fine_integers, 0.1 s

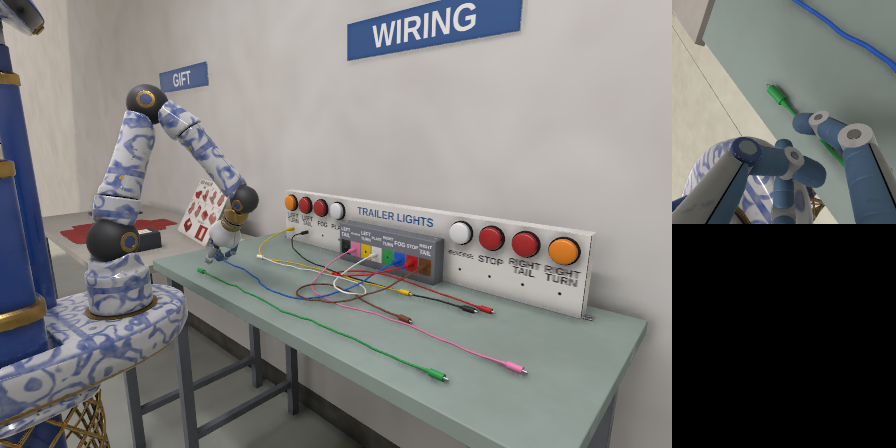R 340 16 68, 2 67 -74, -1 -74 -67, 24, tips 0 26 111, 15 9 147, -15 8 146. Base. Camera -343 -999 426, 76 61 -22, 62 -78 -1
33963,1628,6760,-24096,229,-200,2431,0,2570,11061,1482,900,14671,-1524,845,14633,0,0,0

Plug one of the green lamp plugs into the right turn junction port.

33612,2691,4739,-24092,-507,83,2436,0,2566,11062,1557,879,14676,-1512,848,14636,7,2,2
